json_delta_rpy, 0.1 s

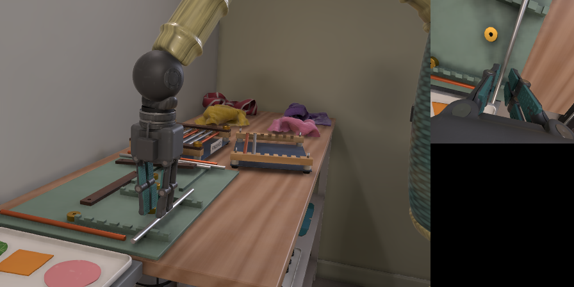R 587 254 61, 0 0 -100, -98 -18 0, 20. Base. Camera 147 862 366, 46 -86 -24, -88 -48 5

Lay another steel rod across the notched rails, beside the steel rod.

{"arm": {"position": {"x": 0.0, "y": 0.1, "z": -6.1}}}
